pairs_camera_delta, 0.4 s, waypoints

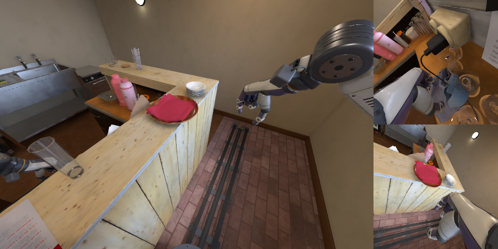R 196 -30 401, 1 74 67, -44 -60 67, 32, tips 15 14 124, 15 79 125, 6 43 74, -10 40 66, -21 39 60. L -669 263 640, -5 82 57, -49 47 -73, 27, tips 15 -18 124, 15 -76 125, 6 -44 74, -10 -40 66, -21 -39 60. Base. Head 2 42. Camera 1583, 0 -74 -67

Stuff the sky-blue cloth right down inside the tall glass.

R: position x=+0 y=+0 z=+0 grip=+1 thumb thumb_x=+0 thumb_y=+0 thumb_z=+0 index index_x=+0 index_y=+0 index_z=+0 middle middle_x=+0 middle_y=+0 middle_z=+1 ring ring_x=+0 ring_y=+0 ring_z=+0 little little_x=+0 little_y=+0 little_z=-1 | L: position x=+13 y=+64 z=+51 rotation rx=+0.0 ry=-0.3 rz=+0.3 thumb thumb_x=+0 thumb_y=+1 thumb_z=+0 index index_x=+0 index_y=+0 index_z=+0 middle middle_x=+0 middle_y=+0 middle_z=+0 ring ring_x=+0 ring_y=+0 ring_z=+0 little little_x=+0 little_y=+0 little_z=+0
